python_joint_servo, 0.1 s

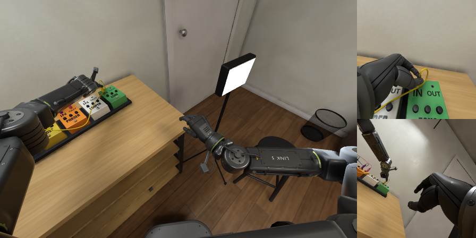R joints 47 60 -85 137 -48 -45 101, 441 -63 162, 68 46 -56, 47 32 83, 15, tips 13 20 104, 13 59 106, 5 37 62, -8 34 56, -18 33 50. L joints 80 29 -99 39 45 -33 122, 793 336 107, 64 -32 -70, -46 -89 -1, 0, tips 14 -31 104, 14 -45 105, 5 -37 55, -8 -34 50, -18 -33 45. Torso joints 689. Base. Head -6 49. Camera 127 -10 556, 65 -7 -75, -11 -99 0
right.servo_j([0.825, 1.049, -1.481, 2.398, -0.834, -0.786, 1.766])
right.gripper.move(0.015)
right.move_thumb(0.013, 0.020, 0.104)
right.move_index(0.013, 0.059, 0.106)
right.move_middle(0.005, 0.037, 0.062)
right.move_ring(-0.008, 0.034, 0.056)
right.move_little(-0.018, 0.033, 0.050)
left.servo_j([1.401, 0.503, -1.733, 0.685, 0.789, -0.572, 2.132])
left.gripper.move(0.000)
left.move_thumb(0.014, -0.031, 0.104)
left.move_index(0.014, -0.045, 0.105)
left.move_middle(0.005, -0.037, 0.055)
left.move_ring(-0.008, -0.034, 0.050)
left.move_little(-0.018, -0.033, 0.045)
torso.move(0.689)
base.move(0.000, 0.000, 0.000)
head.move(-0.112, 0.855)

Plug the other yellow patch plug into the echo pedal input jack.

right.servo_j([0.829, 1.046, -1.480, 2.394, -0.826, -0.783, 1.764])
right.move_middle(0.005, 0.036, 0.062)
left.servo_j([1.382, 0.472, -1.731, 0.630, 0.814, -0.553, 2.104])
left.move_thumb(0.014, -0.044, 0.100)
left.move_index(0.016, -0.031, 0.099)
left.move_middle(0.005, -0.038, 0.053)
left.move_ring(-0.008, -0.035, 0.048)
left.move_little(-0.018, -0.034, 0.043)
head.move(-0.114, 0.854)
